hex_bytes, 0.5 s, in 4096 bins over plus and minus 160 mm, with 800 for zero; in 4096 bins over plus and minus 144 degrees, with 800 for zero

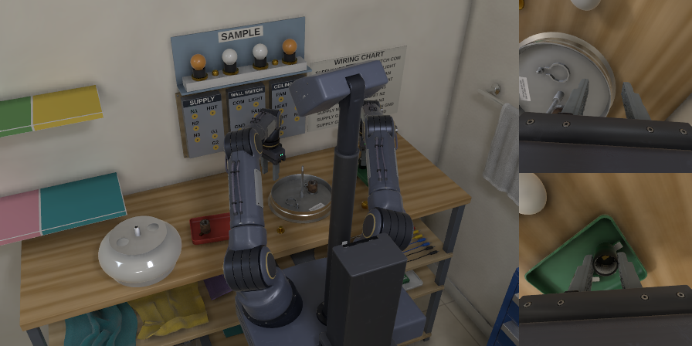R 379 1140 1662, 0 100 0, 14 0 99, 33. L 9 1071 1489, 0 100 0, -66 0 75, 46. Base. Camera 2042, -2 58 81, 100 3 0

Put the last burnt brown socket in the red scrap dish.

800800800800800800C132FF5C6801802801961957800800800
